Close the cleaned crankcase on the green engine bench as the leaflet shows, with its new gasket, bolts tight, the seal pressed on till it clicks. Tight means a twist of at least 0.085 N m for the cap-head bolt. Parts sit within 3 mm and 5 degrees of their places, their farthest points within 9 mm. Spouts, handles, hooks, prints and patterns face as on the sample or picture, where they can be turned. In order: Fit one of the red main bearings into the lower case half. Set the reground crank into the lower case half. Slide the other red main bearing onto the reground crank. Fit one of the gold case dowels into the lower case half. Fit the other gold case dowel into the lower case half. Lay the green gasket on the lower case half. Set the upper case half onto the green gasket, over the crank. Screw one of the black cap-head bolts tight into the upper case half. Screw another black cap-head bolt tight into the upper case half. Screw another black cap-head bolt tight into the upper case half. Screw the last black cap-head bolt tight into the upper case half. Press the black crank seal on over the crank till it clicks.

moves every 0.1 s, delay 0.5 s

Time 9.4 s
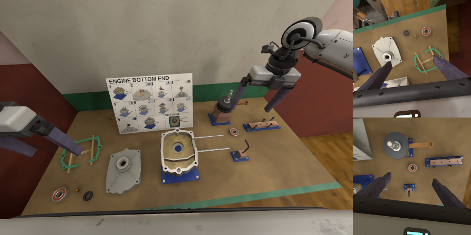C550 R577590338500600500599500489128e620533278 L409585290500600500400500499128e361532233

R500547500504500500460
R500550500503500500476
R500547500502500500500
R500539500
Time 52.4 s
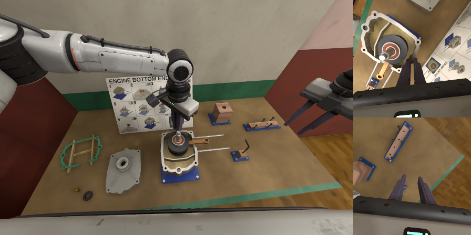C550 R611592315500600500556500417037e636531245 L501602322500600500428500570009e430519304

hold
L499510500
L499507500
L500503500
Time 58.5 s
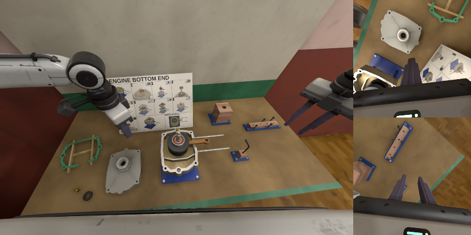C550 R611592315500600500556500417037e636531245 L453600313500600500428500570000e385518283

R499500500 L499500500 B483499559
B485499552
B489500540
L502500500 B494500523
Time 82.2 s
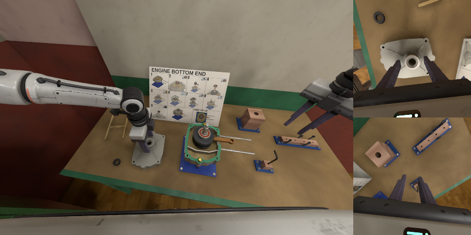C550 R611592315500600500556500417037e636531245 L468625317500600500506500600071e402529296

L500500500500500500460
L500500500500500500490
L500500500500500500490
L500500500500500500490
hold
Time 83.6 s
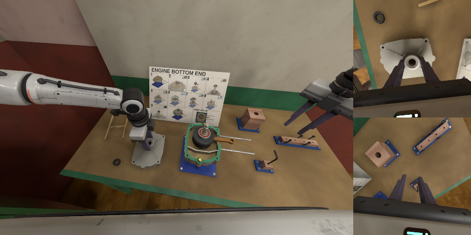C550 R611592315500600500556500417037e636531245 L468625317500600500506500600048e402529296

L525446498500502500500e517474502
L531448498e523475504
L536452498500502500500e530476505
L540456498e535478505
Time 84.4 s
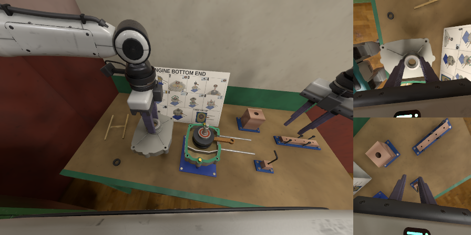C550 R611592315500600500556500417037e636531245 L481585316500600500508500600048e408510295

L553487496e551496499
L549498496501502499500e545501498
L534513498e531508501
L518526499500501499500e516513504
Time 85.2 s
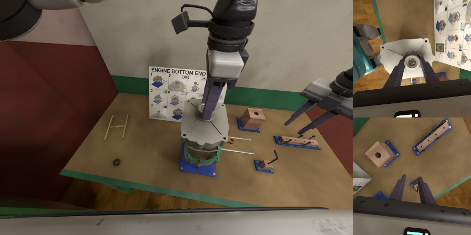C550 R611592315500600500556500417037e635531245 L523565312500600500515500599048e448499297

L500508500
hold
hold
hold
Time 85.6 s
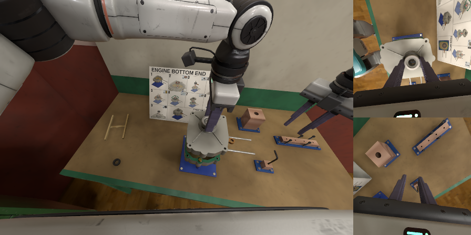C550 R611592315500600500556500417037e636531245 L527582312500600500516500599048e453506300

L499502499
L498507499
L498510500
L499510500
L500509500
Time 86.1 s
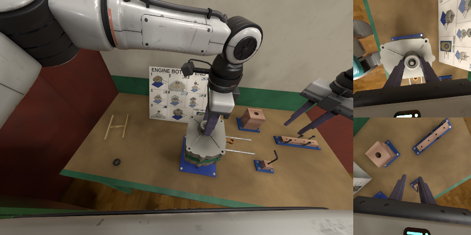C550 R611592315500600500556500417037e636531245 L526586312500600500516500599048e453508300

L500507499499501500500
L499509500499501501500
L499511500
L499512500
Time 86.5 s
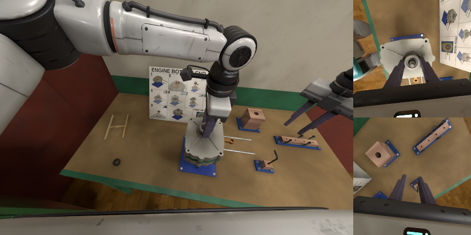C550 R611592315500600500556500417037e636531245 L526590312500600500516500599048e452510301

L499513500
hold
hold
R507504502500502500500 L499508500
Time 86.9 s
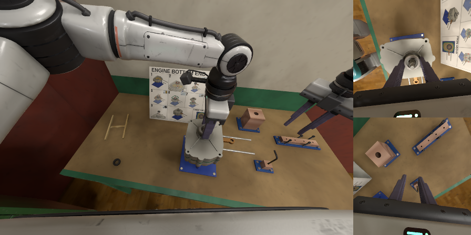C550 R611592315500600500556500417037e636531245 L526592313500600500516500599048e453512302

R514509504500504500492 L499505500
R523516506500507500500 L499502500
R531522507500509500500 L499501500500500500514
R536528507500511500500 L499500500
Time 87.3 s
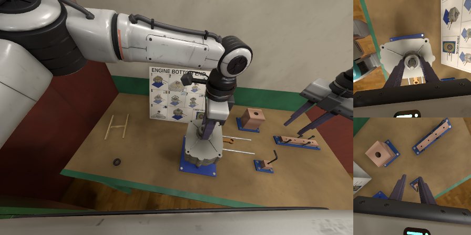C550 R611592315500600500556500417037e636531245 L526593313500600500516500599048e453513302

R537532508501511499500 L499498500
R532533507501509499500 L499491500e500492498
R525532505501507499500 L498480499
R514524503501504499500 L494465499
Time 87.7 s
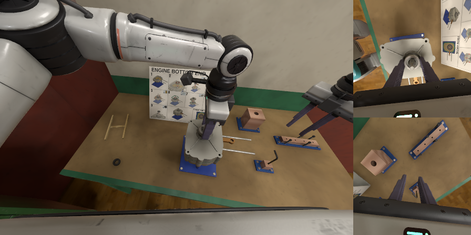C550 R618597317500600500549500413037e636532244 L526592312500600500516500599048e453513302

R505516501501502499500 L486463497
R501509501 L469473497e470482496
R500503501500500500500 L453482495
L444491493
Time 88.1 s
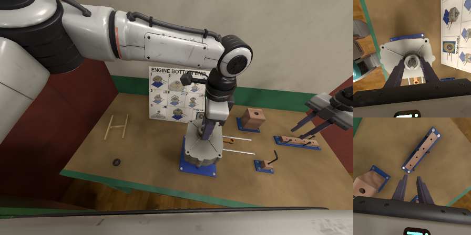C550 R633612319499600499535500406029e635534245 L526592312500600500516500599051e452512301

L441499492
R500500500 L440504493e443500488
L440507493e445503484
L440510493e445507480
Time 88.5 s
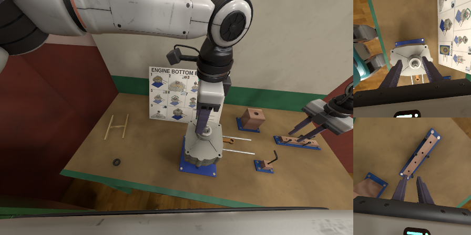C550 R636618320500600500532500405029e635535247 L516577311500600500516500599062e444504300

L440512493
L441513493
L441514493
L441514493e454517463
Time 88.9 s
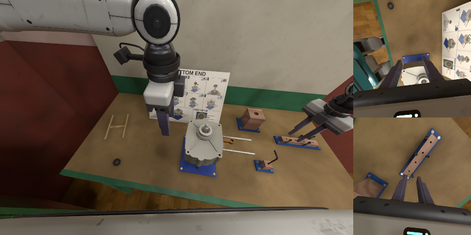C550 R636618320500600500532500405029e635535247 L490577309501600500516500599062e419503297

L443515493e459517460
L447514493e465519460
L453513494e473517463
L465510496e483514473
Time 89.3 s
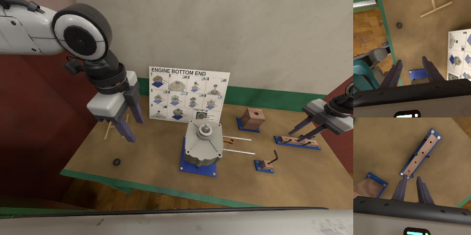C550 R636618320500600500532500405029e635535247 L464582306501600500516500599062e394508286

L478506498
L490503499
L497501500
hold
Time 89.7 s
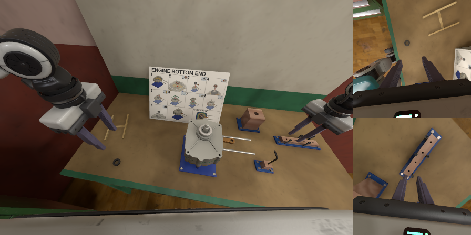C550 R636618320500600500532500405029e635535247 L439588303501600500516500599062e375516268

hold
R500506499
R500511499
R500513499
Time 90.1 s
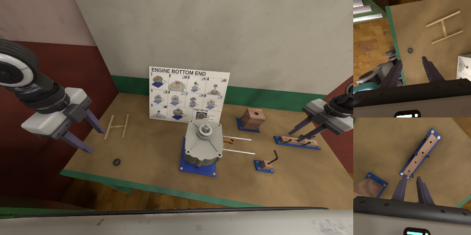C550 R636618320500600500532500405029e635535247 L431590302500600500516500599062e369521259

R500512500
R500509500
R500505500
hold
R500501500
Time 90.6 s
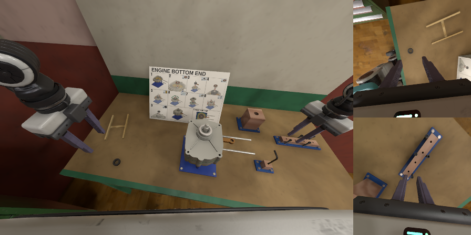C550 R636620320500600500532500405029e635535247 L431590302500600500516500599062e369521259

R500500500500500500472
R500500500
hold
hold
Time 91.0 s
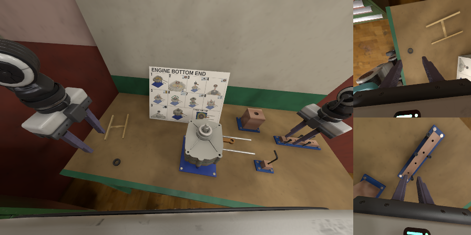C550 R636624320500600500532500405029e635536248 L431590302500600500516500599062e369521259

hold
hold
hold
hold
hold
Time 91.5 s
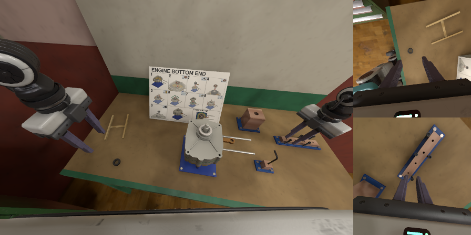C550 R636625320500600500532500405014e635536248 L431590302500600500516500599062e369521259

hold
R500501500
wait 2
R500493500
R500484500
R496474499500497500500
R489467497500492500500
R475464492500484500500
R462463489499476500500
R455464487499471500500
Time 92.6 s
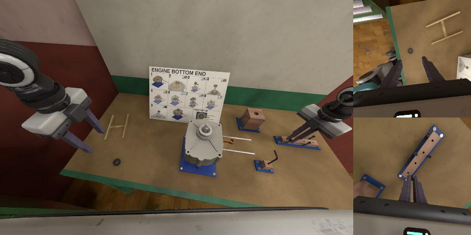C550 R636623320500600500532500405008e635536247 L431590302500600500516500599062e369521259

R452467486499468501500
R450471485499467501500
R449472485499467501500
R448474484499466501500e497491513 Le500501500
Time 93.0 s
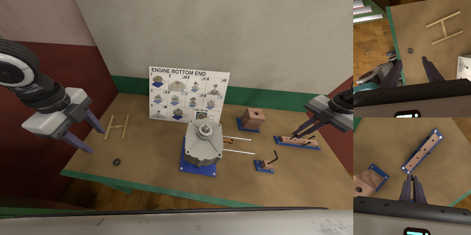C550 R630610318500600501545501411008e636534243 L431590302500600500516500599062e369521259

R447475484499465501500
R447476484499465500500
R446478484499465501500
R446479485499465501500
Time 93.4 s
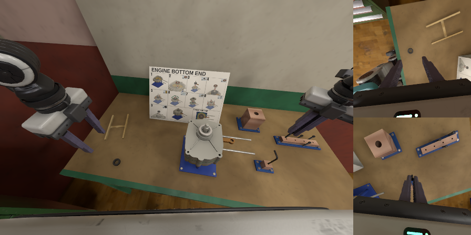C550 R612596313501600501577500436008e636533242 L431590302500600500516500599062e369521259

R445480484499465501500e483481536
R444482484499464501500
R444484484499464501500 L500500500
R444488484499464501500
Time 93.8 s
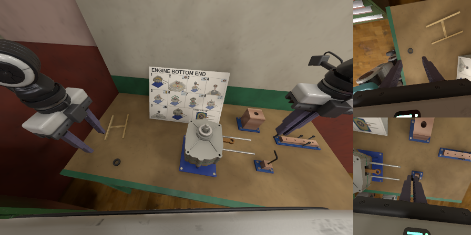C550 R589585307501600501599499483008e634529250 L431591302500600500516500599062e369521260

R447494484499465501500e465483539
R457504487499473501500
R471513491499482501500
R485517496500490502500
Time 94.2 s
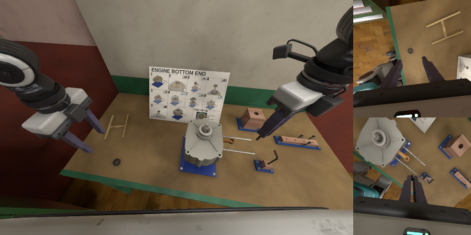C550 R562574299501600501590499543008e627521266 L431590302500600500516500599062e369521260

R495517499
R500511500
hold
hold
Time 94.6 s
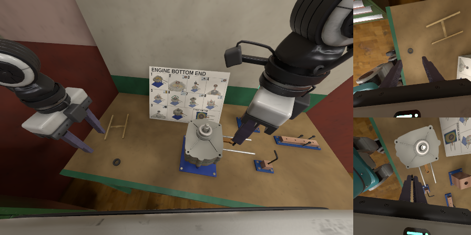C550 R540572292501600500558499581008e613514283 L431590302500600500516500599062e369521260

hold
R499505500
R498511500
R499515500
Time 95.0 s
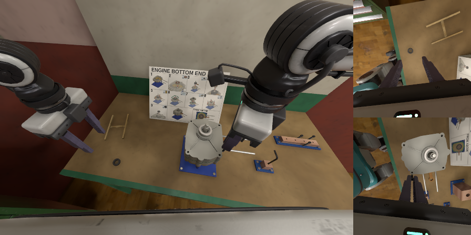C550 R536578291500600500551500586008e611517286 L431590302500600500516500599062e369521260

R500516500
R500514500
R500510500
R500505500
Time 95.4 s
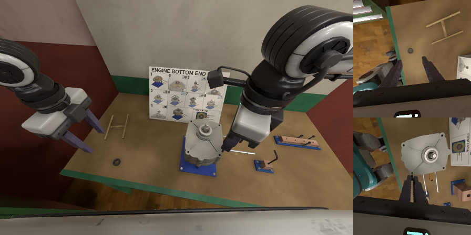C550 R536579291500600500551500586008e611518286 L431590302500600500516500599062e369521260

hold
hold
R500506500500491500500e500500500
R500513500500483500500
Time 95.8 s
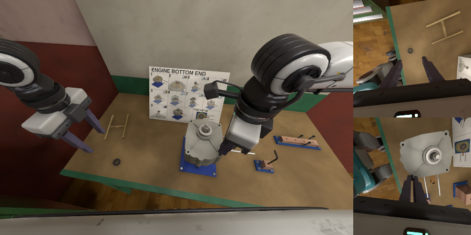C550 R536587291500600500551500586008e611521287 L431590302500600500516500599062e369521259

R500516500500480500500
R500515500500485500500
R500508500500513500500
R500502500500543500500
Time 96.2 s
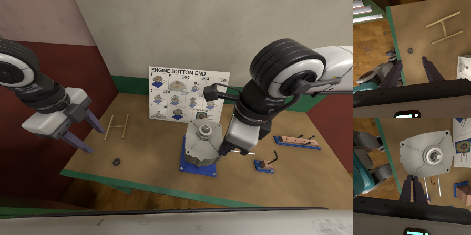C550 R536588292500600500549500587008e611522287 L431590302500600500516500599062e369521259

R500501500500556500500e500495499
R500501500500559499500
R500501500500559499500
R500501500500558500500e500496499
